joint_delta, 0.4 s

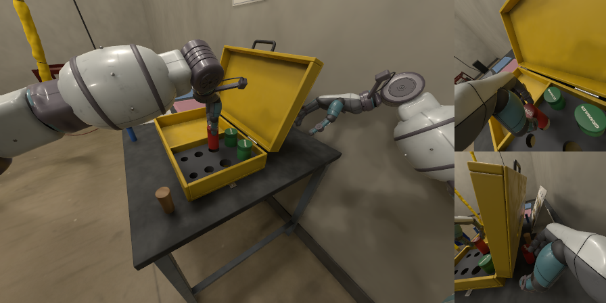R joints 34 61 32 109 96 -76 31, 629 -496 162, 7 70 -71, 99 -11 -1, 64, tips 21 15 153, 30 100 155, 6 101 155. L joints 127 15 -81 98 58 -84 66, 761 -180 150, 1 0 -100, -96 28 -1, 34, tips 21 -31 153, 30 -84 154, 5 -86 154. Torso joints 278. Base. Head -22 38. Camera 259 -32 439, 73 -29 -62, -37 -93 0

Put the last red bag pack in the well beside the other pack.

R615524335428529542438501t500500500i500500500m500500500 L502501493501500506504485t502478494i500514496m501509497 B500500500
